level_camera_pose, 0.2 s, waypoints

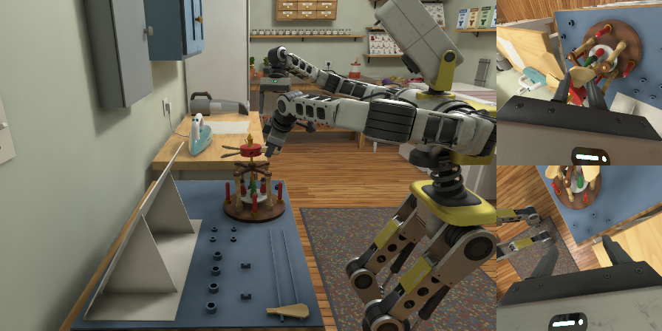R 95 265 1280, -8 94 -33, -97 0 25, 83. L 67 332 1022, -22 79 57, -28 51 -81, 30. Base. Camera 562, 0 35 94, 100 0 0
R524566570492594467403500525083 L517583505478579557472551419030 B500500500

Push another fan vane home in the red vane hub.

L518583507469579553485551415021
